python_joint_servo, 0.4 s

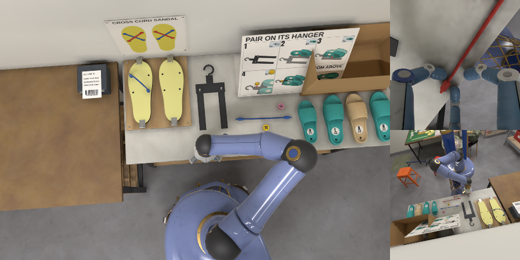R joints 67 67 60 136 87 -53 81, 358 -66 765, -1 0 -100, -95 30 1, 32, tips 0 -24 133, 21 12 132, -21 12 133. Torso joints 537. Base. Camera 230 20 2160, 16 -6 -98, -37 -93 -1
arm.servo_j([1.171, 1.165, 1.047, 2.365, 1.519, -0.924, 1.407])
arm.gripper.move(0.032)
arm.move_thumb(0.000, -0.024, 0.133)
arm.move_index(0.021, 0.012, 0.132)
arm.move_middle(-0.021, 0.012, 0.133)
torso.move(0.537)
base.move(0.000, 0.000, 0.000)

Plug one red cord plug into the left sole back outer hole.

arm.servo_j([1.162, 1.174, 1.031, 2.363, 1.493, -0.920, 1.423])
arm.gripper.move(0.030)
arm.move_thumb(0.000, -0.021, 0.133)
arm.move_index(0.019, 0.011, 0.132)
arm.move_middle(-0.019, 0.011, 0.133)
